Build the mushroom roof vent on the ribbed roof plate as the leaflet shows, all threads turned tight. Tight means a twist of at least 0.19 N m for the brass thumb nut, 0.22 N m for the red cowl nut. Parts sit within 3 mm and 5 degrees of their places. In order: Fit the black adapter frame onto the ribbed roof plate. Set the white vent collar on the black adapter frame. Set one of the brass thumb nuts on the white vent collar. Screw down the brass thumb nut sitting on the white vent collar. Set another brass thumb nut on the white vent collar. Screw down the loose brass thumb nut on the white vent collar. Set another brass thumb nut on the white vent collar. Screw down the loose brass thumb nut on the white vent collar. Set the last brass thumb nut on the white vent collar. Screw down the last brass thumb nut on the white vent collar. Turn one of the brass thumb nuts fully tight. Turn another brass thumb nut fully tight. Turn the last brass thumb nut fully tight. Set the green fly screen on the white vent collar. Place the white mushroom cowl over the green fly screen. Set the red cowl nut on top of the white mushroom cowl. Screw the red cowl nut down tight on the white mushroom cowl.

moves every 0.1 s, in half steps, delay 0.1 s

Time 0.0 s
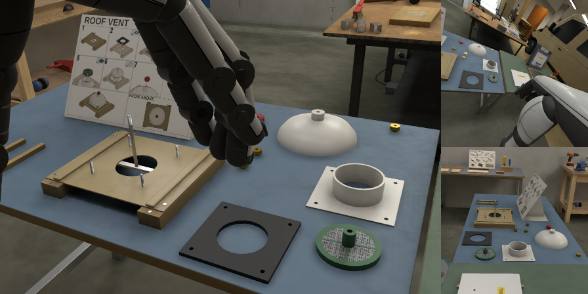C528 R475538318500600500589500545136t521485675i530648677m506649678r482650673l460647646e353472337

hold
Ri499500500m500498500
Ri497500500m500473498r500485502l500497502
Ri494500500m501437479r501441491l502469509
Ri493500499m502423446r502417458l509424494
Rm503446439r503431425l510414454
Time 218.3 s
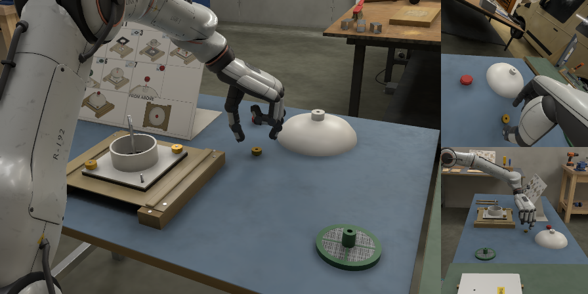C528 R516618484499600500600501507034t522528676i522605678m509562606r486557594l469556585e455522383

R498532499t500504500i500495500
R501514498t500503500i500495500
R501504498t500503500
Ri500497499m500500499l501500499
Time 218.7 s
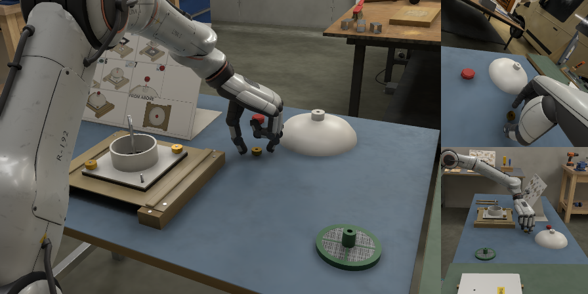C528 R516626485500600500600500506025t522534676i522599678m509562606r486557594l469556585e455524385

Rt499500500i499498500m500501500l501500500
Rt499504500i499496500
Rt500504500m500500501
Rt500504500i500495500
Rt500504500i500495500
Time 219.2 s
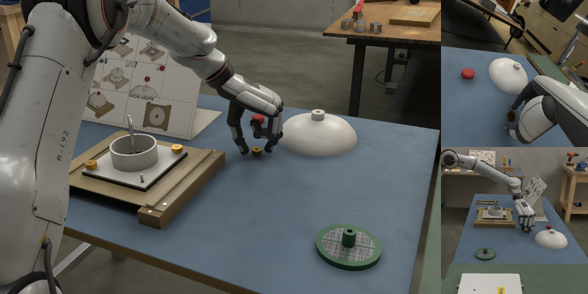C528 R516626485500600500600500506018t521539676i521594678m509562605r486557594l470556585e455524385

Rt500504500i500495500
Rt500504500i500494500
Rt500504500i501494500
Rt500504500i500497500
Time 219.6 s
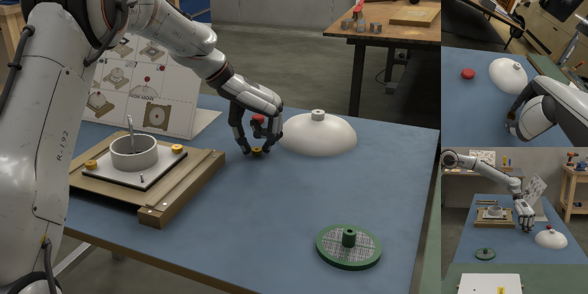C528 R516626485500600500600500506011t521543676i522588678m509562606r486557594l470556585e455524385

Rt500502499i500497499m500500499
Rt501507498i501492497m500500496r500500497l500500497
Rt501511497i502488496m500499495r500500496l501500496
Rt502512497m500500495r500500496
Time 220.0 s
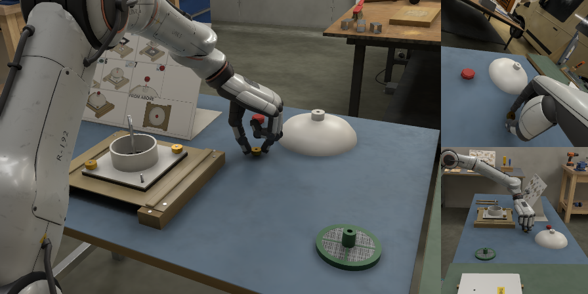C528 R516626485500600500600500506009t521544676i522586678m509562605r486557593l470556584e455524385

Rt502513497i502489497m500500495r500500496l501501496
Rm500500495r500500496
Rm500500496r500501496l501501497
Rm500500496r500501496l500501497
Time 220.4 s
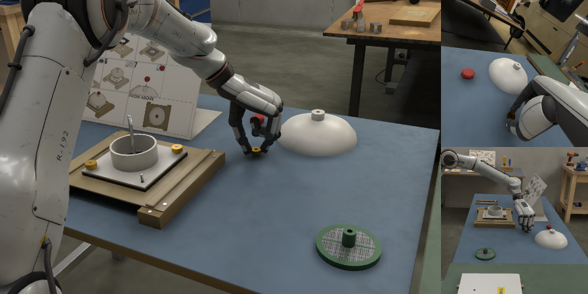C528 R516626485500600500600500506007t521545676i523585678m509562598r486557587l470557579e455524385

R499494498m500500496r500501496l500501497
R494470492502498501500m500500496r500501496l500501497
R483444485502496501500m500500496r499501497l500501497
R464432473500490500500
